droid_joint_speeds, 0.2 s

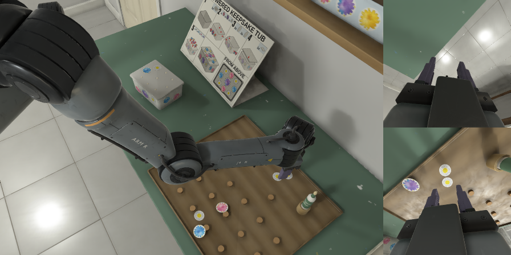R joints 10 21 49 60 -38 -81 42, 357 -629 63, 0 0 -100, -84 -55 0, 45. L joints 11 13 -27 95 63 -108 -128, 448 223 155, 1 0 -100, -100 4 -1, 56. Torso joints 606. Base. Camera -177 -557 923, 54 24 -81, 39 -92 -1

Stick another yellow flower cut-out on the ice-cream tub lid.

[0.01, 0.05, -0.01, -0.10, 0.04, 0.06, -0.03, 0.52, 0.00, -0.01, 0.00, 0.00, 0.00, 0.00, 0.00, 0.41, 0.000, 0.000, 0.000, 0.00]
